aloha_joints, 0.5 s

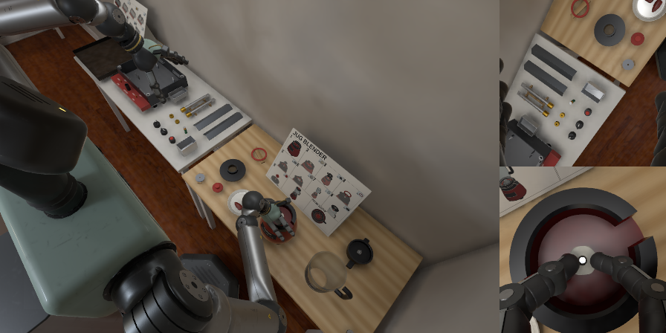R joints 19 26 -63 103 34 -87 145, 508 -141 142, 45 -23 -86, -46 -89 0, 9, tips 0 -12 143, 23 93 137, 0 14 145, -23 95 135. L joints 9 113 20 132 -70 24 170, 435 340 583, 40 -16 -90, -85 -43 -30, 126, tips 0 76 145, 23 -74 147, 0 -74 147, -23 -74 147. Torso joints 926. Base. Camera 147 -339 1131, 37 39 -84, 72 -69 0
[0.154, 1.967, 0.352, 2.308, -1.214, 0.419, 2.970, 1.00, 0.000, 0.076, 0.145, 0.023, -0.074, 0.147, 0.000, -0.074, 0.147, -0.023, -0.074, 0.147, 0.332, 0.457, -1.094, 1.791, 0.600, -1.519, 2.532, 0.07, 0.000, -0.012, 0.143, 0.023, 0.093, 0.137, 0.000, 0.014, 0.145, -0.023, 0.095, 0.135, 0.926, 0.000, 0.000, 0.000]

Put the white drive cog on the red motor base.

[0.156, 1.969, 0.353, 2.306, -1.215, 0.422, 2.969, 1.00, 0.000, 0.076, 0.145, 0.023, -0.074, 0.147, 0.000, -0.074, 0.147, -0.023, -0.074, 0.147, 0.333, 0.461, -1.092, 1.810, 0.601, -1.537, 2.527, 0.43, 0.000, -0.048, 0.150, 0.023, 0.099, 0.133, 0.000, 0.043, 0.151, -0.023, 0.099, 0.132, 0.925, 0.000, 0.000, 0.000]
